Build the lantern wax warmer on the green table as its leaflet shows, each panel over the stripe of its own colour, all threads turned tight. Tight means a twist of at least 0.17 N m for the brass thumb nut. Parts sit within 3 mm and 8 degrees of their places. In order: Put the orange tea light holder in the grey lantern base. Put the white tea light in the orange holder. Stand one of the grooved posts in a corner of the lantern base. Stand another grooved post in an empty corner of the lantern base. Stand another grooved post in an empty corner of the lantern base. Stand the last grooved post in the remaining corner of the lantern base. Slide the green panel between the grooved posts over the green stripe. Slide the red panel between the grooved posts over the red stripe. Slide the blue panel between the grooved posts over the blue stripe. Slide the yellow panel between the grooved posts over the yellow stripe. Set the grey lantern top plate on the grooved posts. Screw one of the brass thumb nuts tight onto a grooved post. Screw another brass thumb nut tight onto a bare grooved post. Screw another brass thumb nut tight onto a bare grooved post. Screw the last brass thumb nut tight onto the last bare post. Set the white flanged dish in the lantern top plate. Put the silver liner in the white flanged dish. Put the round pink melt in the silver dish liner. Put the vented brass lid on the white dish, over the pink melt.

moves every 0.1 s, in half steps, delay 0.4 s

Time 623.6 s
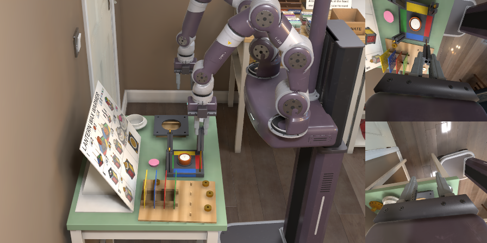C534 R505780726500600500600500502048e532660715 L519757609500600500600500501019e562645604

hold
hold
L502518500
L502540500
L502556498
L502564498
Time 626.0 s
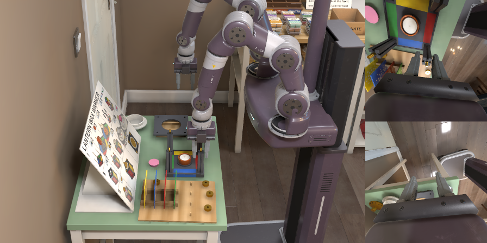C534 R505780726500600500600500502048e533660715 L519781609500600500600500501031e544659606

L487456475
L476474457
L461490432502502500500
L449498412500504500500
L444502400
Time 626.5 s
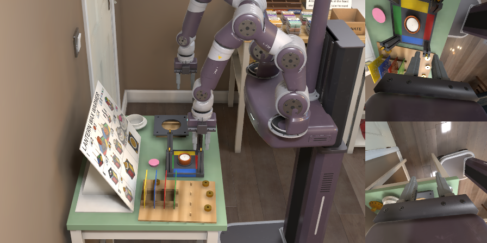C534 R505780726500600500600500502048e533660715 L519769608499600500600501501018e553651604

L444502398500502500500
L451504412500502500500
L463506431
L476518455
L487526475
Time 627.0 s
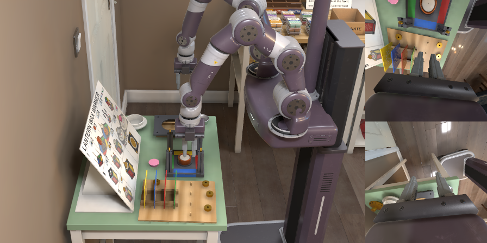C534 R505780726500600500600500502048e533660715 L506768588500600501600500499018e546655592

L494520490498502502500
hold
hold
hold
L502514500
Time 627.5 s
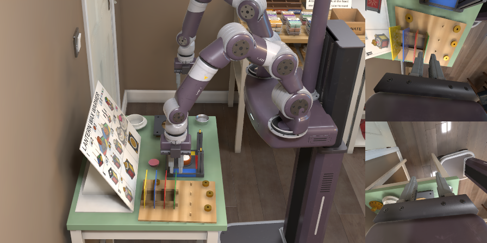C534 R505780726500600500600500502048e533660715 L498771574501600501600499499018e540660586

L500528500
L500538500498500500500
L500542500
L502538500
L502528500
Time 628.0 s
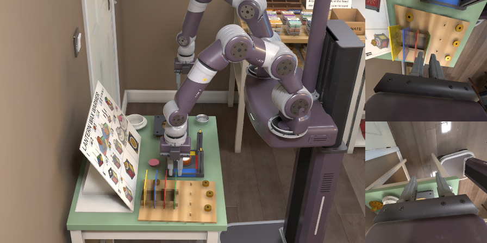C534 R505780726500600500600500502048e533660715 L498774574500600500600500498018e538663585

L502514500
hold
hold
L502498500500500502482
hold
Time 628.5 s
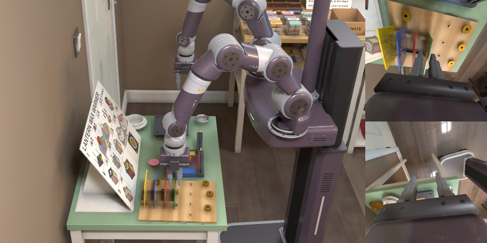C534 R505780726500600500600500502048e533660715 L498784574500600500600500498018e534668584

hold
hold
hold
hold
L502480500
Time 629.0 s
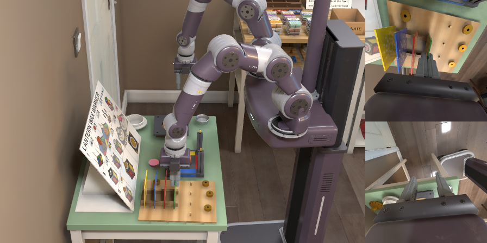C534 R505780726500600500600500502048e533660715 L498784574500600500600500498002e534668584

L502460502
L500442510
L499428524
L496418544500498498500
L494412560
L491412570
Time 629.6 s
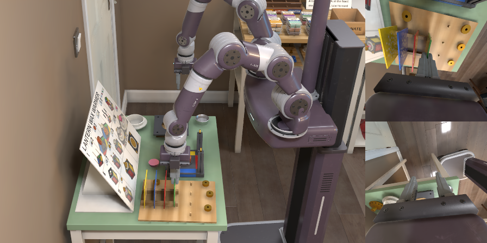C534 R505780726500600500600500502048e533660715 L498779575499600500600501498002e538663586

L489418576502498500500
L489434586
L488452596
L486478606
L486500608502498500500
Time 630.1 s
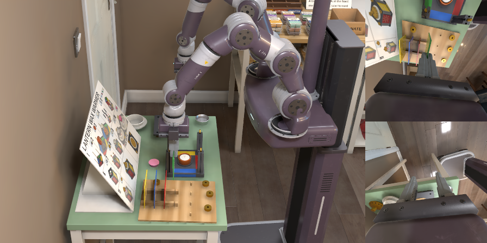C534 R505780726500600500600500502048e533660715 L496757589500600499600500499002e548652596

L488516592
L493526570
L496532540502500500500
L499532518
L502520506
